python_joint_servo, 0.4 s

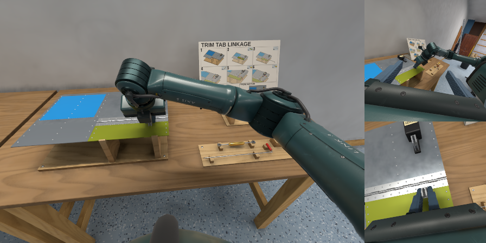R joints 82 3 -76 88 -127 98 77, 511 65 132, 47 1 -88, 2 -100 0, 14. L joints 2 39 59 134 -58 84 -17, 297 298 316, 57 -82 -7, -82 -58 1, 110. Torso joints 349. Base. Head -5 40. Camera 114 -7 447, 76 -7 -64, -9 -100 0
right.servo_j([1.435, 0.049, -1.320, 1.538, -2.213, 1.714, 1.337])
right.gripper.move(0.014)
left.servo_j([0.027, 0.673, 1.026, 2.341, -1.018, 1.475, -0.305])
left.gripper.move(0.110)
torso.move(0.349)
base.move(0.000, 0.000, 0.000)
head.move(-0.086, 0.697)

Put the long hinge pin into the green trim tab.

right.servo_j([1.434, 0.050, -1.320, 1.539, -2.213, 1.712, 1.338])
right.gripper.move(0.028)
